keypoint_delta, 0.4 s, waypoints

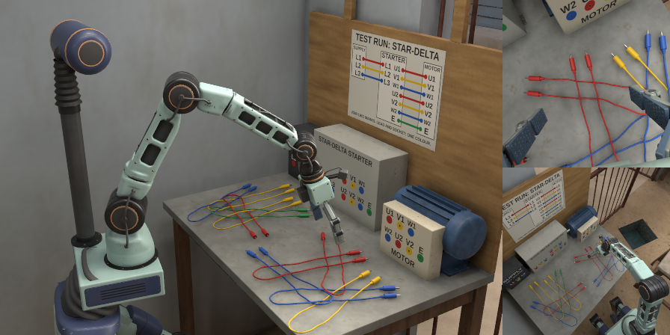R 214 837 1539, 29 95 10, 30 1 -95, 138. Base. Camera 949, 0 38 92, 100 1 0

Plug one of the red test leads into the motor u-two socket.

R500521500 B500500500
